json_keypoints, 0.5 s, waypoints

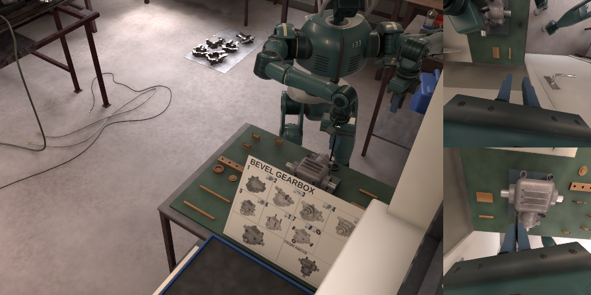R 537 -80 1100, 1 0 -100, -30 -95 0, 6. L 523 99 1258, 0 0 -100, -70 71 0, 22. Base. Camera 1645 -454 2157, -72 -1 -69, 0 100 -1
{"right": {"points": [536.1, -80.0, 1219.7, 541.1, -67.8, 1099.8, 533.4, -92.1, 1099.7]}, "left": {"points": [522.2, 98.6, 1378.2, 508.1, 113.8, 1258.2, 537.3, 83.9, 1258.2]}, "base": [0.0, 0.0, 0.000]}

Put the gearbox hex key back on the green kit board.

{"right": {"points": [491.4, -100.2, 1245.2, 502.2, -82.7, 1126.5, 507.9, -101.8, 1125.9]}, "left": {"points": [522.1, 98.3, 1378.1, 508.1, 113.6, 1258.1, 537.4, 83.7, 1258.2]}, "base": [0.1, 0.0, 0.000]}
